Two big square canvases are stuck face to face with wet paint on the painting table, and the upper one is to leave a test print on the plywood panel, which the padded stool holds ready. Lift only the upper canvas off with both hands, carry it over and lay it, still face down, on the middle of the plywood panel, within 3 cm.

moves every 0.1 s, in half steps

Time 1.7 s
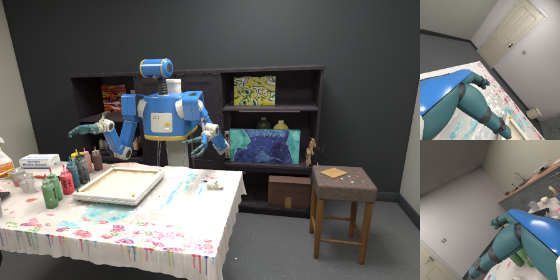C517 R326586593527507404404493472096t515488623i521606624m504606625e338650698 L466610584411518457454472584096t515512623i521394624m504394625e513644691

R499498502 L499496502
R499492502 L499492502
R499478502e500482500 L499478502e500482500
R501460503e500464500 L499462502e500464500
R500446504e499452497 L500446504e501452498
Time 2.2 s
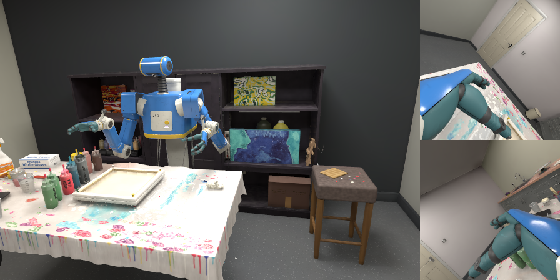C517 R326581593527507404404493472096t515488623i521606624m504606625e338647698 L466605583411518457454471584096t515512623i521394624m504394625e513641691

R500444504e497452492 L500444504e502454495
R498446504e498454495 L499446502e502454495
R499452502e499454497 L500450500e502454496
R499456502e501456503 L499456502e499456502
R499466502e504460511 L498464504e494458508
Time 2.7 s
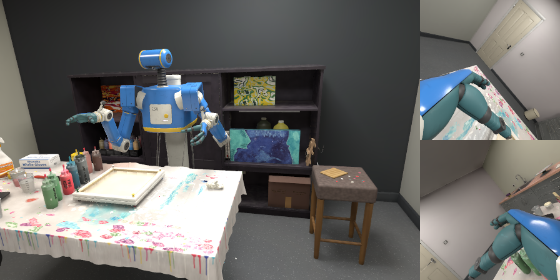C517 R326569593527507404404493472096t515488623i521606624m504606625e337635697 L466593583411518457454471584096t515512623i521394624m504394625e513630690

Re506476511 Le494474508
hold
hold
hold
hold
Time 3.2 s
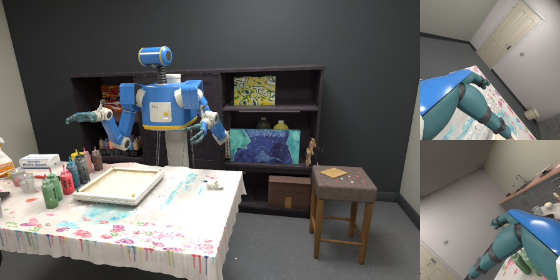C517 R326568593527507404404493472096t515488623i521606624m504606625e338632699 L466592583411518457454471584096t515512623i521394624m504394625e512626691

L501496503
R504494502
R519490495500494500500
R547484483499486497500e493492477
R582474473502478496500e488486462
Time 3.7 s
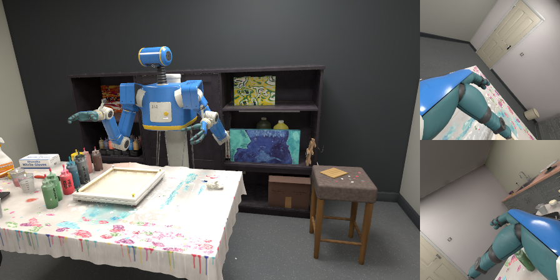C517 R332567591533507406406494467096t515488623i521606624m504606625e338632696 L466592584412518457454471584096t515512623i521394624m504394625e513626691

R617468466503468497500e487478444
R652462468505460498500e488470432
R679462476508452501500e487464420
R704464489510448507500e485452410
R715476507515446515500e485440404
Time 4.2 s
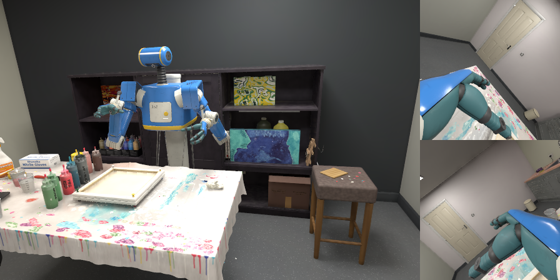C517 R376559585565513425425496434096t515488623i521606624m504606625e335624679 L466592583412518457453471584096t515512623i521394624m504394625e513626691

R721494529521444522500e488428403
R714516550523446532500e490418402
R697540569525450542500e492410405
R666562579526458551500e496400409
R628580582525466557500e499394417
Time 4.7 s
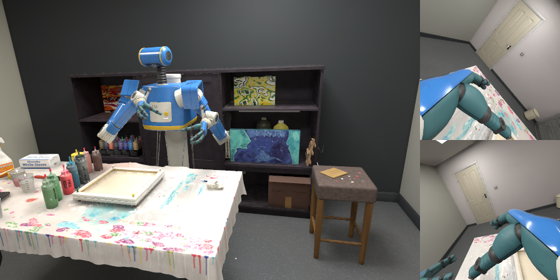C517 R424569601577550461458493409096t515488623i521606624m504606625e334604655 L466592583411518457454471584096t515512623i521394624m504394625e513626691

R587594580524474561500e501392428
R548600571520484563500e505394439
R512594558516492564500e507396449
R484584541510498561500e510402458
R466570529507502558500e508410466
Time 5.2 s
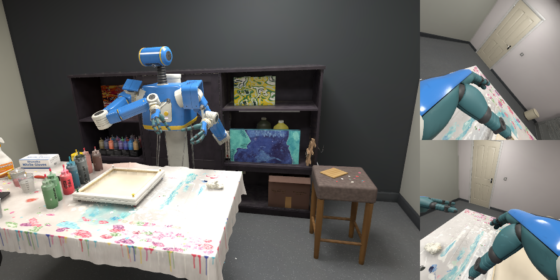C517 R430594616543587476472487405096t515488623i521606624m504606625e336578641 L466592584411518457454471584096t515512623i521394624m504394625e513626691

R455556518504504550500e508424477
R454540510502506540500e509436484
R460526507500506530500e507454490
R472512505499506522500e506468492
R483504504
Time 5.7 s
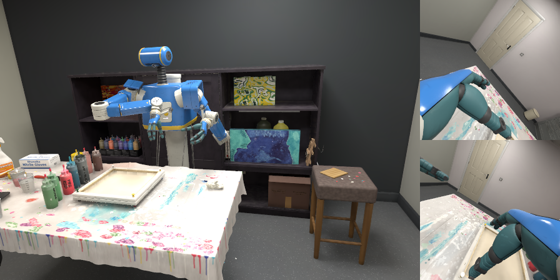C517 R419603617515595475472480406096t515488623i521606624m504606625e337564637 L466592583411518457454471584096t515512623i521394624m504394625e513626691

R495500502500500504500
hold
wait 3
R498496504
R498494505
hold
